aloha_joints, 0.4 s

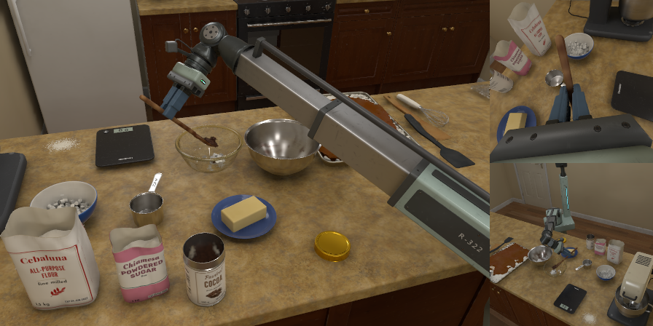R joints 12 107 199 220 48 -97 107, 958 -21 220, 23 71 -67, 95 -30 0, 11. Camera 356 668 682, 40 -72 -57, -87 -49 1
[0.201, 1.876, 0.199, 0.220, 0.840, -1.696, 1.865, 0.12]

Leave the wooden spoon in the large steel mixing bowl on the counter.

[0.301, 1.845, 0.193, 0.214, 1.165, -1.677, 1.824, 0.00]
